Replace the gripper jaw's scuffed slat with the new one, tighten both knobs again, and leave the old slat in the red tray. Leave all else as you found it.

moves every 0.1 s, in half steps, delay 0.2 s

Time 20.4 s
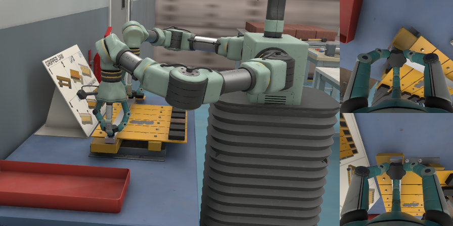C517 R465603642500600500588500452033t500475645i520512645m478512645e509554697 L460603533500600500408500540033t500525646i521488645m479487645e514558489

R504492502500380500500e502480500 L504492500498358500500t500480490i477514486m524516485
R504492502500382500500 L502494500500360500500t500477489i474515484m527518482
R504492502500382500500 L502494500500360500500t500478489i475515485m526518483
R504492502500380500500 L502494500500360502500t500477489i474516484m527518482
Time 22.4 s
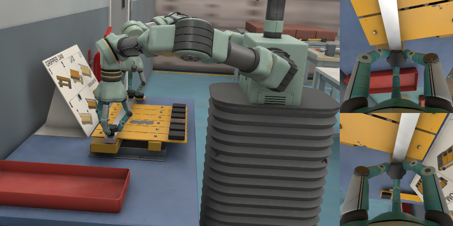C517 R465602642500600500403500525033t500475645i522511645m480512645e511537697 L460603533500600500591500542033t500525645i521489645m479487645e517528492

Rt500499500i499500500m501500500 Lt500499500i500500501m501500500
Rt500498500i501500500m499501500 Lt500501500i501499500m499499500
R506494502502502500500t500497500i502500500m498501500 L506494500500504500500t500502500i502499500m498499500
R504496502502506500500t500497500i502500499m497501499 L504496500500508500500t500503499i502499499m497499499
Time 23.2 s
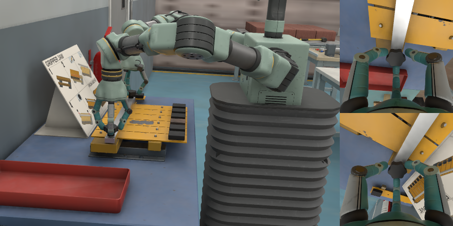C517 R466602642500600500400500510046t500469646i527515646m474516645e511535696 L461602533500600500581500558046t500532646i527485646m474484645e517527493

R502498500500602500500 L502498502500602500500i500499500
R502498502500626500500 L502498500500626500500
R502498500500640500500 L502496500500640500500
R504498502500644500500e494530502 L504496500500644500500
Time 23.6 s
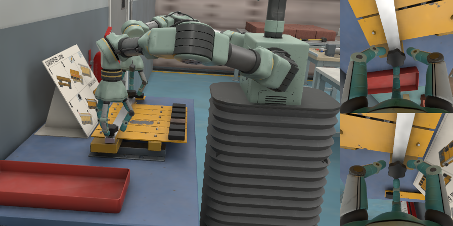C517 R466602642500600500413500549054t500465647i531517647m471517646e511537696 L461603533500600500598500521053t500535647i530482646m471483647e517530491

R504496500500646500500 L504498500500646500500
R504498502500646500500 L504498502500646500500
R502498502500646500500 L502498502500646500500
R502498502500644502500 L502496502500644500500
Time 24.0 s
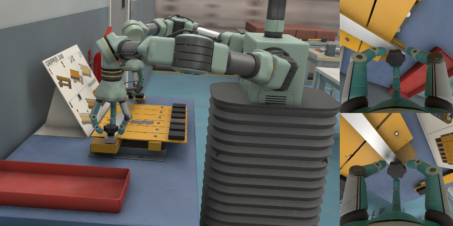C517 R466602642500600500475500597054t500465647i530517647m470517646e510540697 L461602533500600500582500443053t500535647i530482646m470483647e516537489

R502496500500644502500 L502496502500644500500
R504498500500644500500 L502496502500644500500
R502498500500646500500 L502498500500644500500
R502498502500646500500 L502498500500646500500
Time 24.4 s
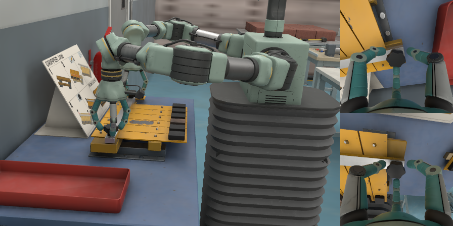C517 R466602642500600500554500584054t500465647i530517647m470517646e510544697 L461602533500600500515500401053t500535647i530482646m470483647e516543488

R502498500500646500500 L502498500500646500500
R504498500500644500500e492534492 L502496502500646500500
R504498500500644500500 L504496502500644500500
R502498500500644500500 L504496502500644500500
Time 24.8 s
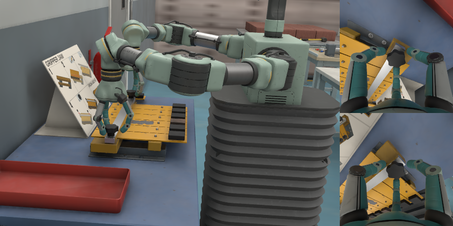C517 R465602642500600500598500518054t500465647i530517647m470517646e509548697 L461603533501600500438500422053t500535647i530482646m470483647e515549488

R502498502500646500500 L504498502500644500500
R502496502500646500500 L502498500500646500500
R502498502500646500500 L502498500500646500500
R502498500500646500500 L502496500500646500500
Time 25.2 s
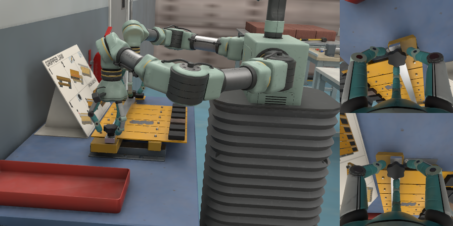C517 R465602642500600500580500440054t500465647i530517647m470517646e509553697 L461602533501600500400500492053t500535647i530482646m470483647e514555489

R502498500500646500500 L502496502500644500500
R504498500500644500500e496518492 L502498502500644500500
R504498500500644500500e498506496 L502498502500644500500
R504498500500622500500t500508500i492496500m507496500 L502498500500622500500t500491500i494504500m507504500
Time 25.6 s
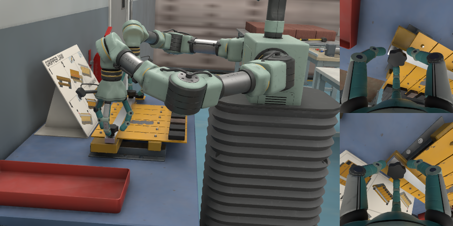C517 R465602642500600500510500401054t500465647i530517647m470517646e508558696 L461602533500600500426501568053t500535647i530482646m470483647e514561490

R502498502500584500500t500512500i489494500m510494500 L504498500500584500500t500488500i491506500m510506500
R502496502500544500500t500512500i489494500m510494500 L502496500500544500500t500488500i491506501m510506500
Rt500503499i496497498m504498499 L502496502t500499500i496502501m505503500
Rt500508495i487493493m513491493 Lt500497499i499500500m502501499
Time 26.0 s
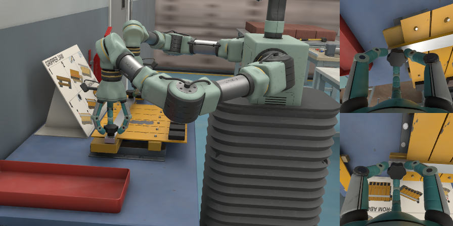C517 R465602642500600500449500414038t500474647i523514647m476514647e508559696 L461603533500600500482500598038t500527647i524486646m477487647e513567492

Rt500515492i478488487m520486488 Lt500487495i488507494m515508493
Rt500516492i476487487m523485487 Lt500477490i477514487m525514486
Rt500520490i472486483m526483483 Lt500474487i473516483m529516482
R504496502500492500500m527483483 L504496500500492500500t500476488i475516484m528516483
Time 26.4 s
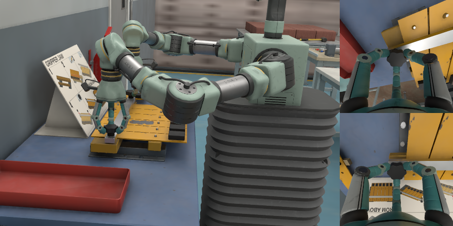C517 R465602642500600500445500416034t500476645i522512646m478514646e508559696 L460603533500600500486500599034t500525647i521487646m479488647e513567492

R504496502500456500500t500522489i469484480m530481480 L504496500500456500500m527516483
R504494502500412500500t500523488i468483479m531480479 L504494500500412500500t500479490i478514487m524515485
R502494502500378500500 L504494500500376502500t500477489i474515485m526517484
R502494502500362500500 L502494500500362502500t500475488i473516483m528517482
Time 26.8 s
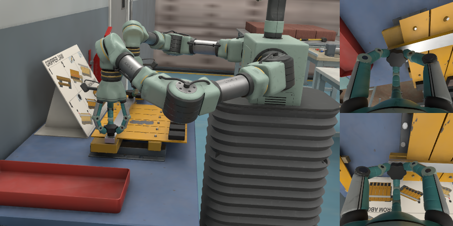C517 R465602642500600500455500411033t500477645i521513645m478513646e508559696 L461603533501600500475500597033t500525647i522488646m480487646e513567492

R502494502500358500500 L502494500500358502500i472516483m528518482
R504494500500358500500 L502494500500358500500
R504494500500358500500i470482480m533482479 L502494498500356500500t500478490i475514486m525516485
R504494500500358500500 L504494498500356500500t500477488i474515484m526517483
